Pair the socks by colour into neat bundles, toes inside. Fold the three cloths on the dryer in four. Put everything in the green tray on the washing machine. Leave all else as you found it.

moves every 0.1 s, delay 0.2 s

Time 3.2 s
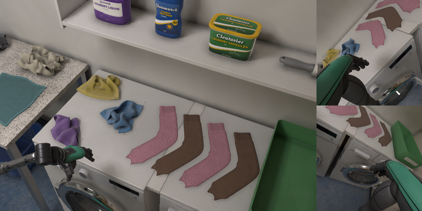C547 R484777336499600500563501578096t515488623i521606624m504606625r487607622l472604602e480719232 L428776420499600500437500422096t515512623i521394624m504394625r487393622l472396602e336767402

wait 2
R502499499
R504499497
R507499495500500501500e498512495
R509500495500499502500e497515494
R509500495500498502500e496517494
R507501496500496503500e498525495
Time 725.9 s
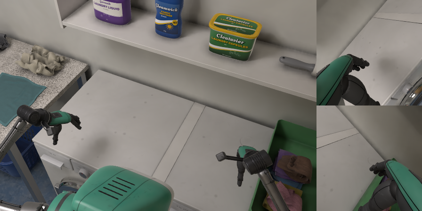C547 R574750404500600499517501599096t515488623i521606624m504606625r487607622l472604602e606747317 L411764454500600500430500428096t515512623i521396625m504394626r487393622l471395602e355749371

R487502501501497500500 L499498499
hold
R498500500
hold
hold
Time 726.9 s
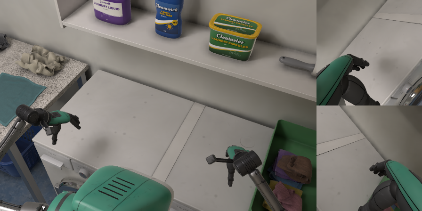C547 R566751404500600500511500599096t515488623i521606624m504606625r487607622l472604602e606746320 L410763453500600500430500428096t515512623i521396625m504394626r487393622l471395602e354749370

hold
hold
hold
hold
hold
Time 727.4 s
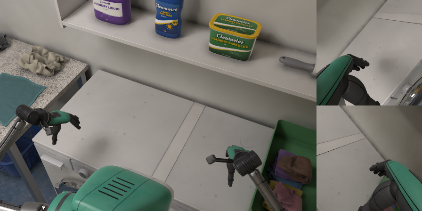C547 R566751404500600500511500599096t515488623i521606624m504606625r487607622l472604602e606746320 L410763453500600500430500428096t515512623i521396625m504394626r487393622l471395602e354749370

done
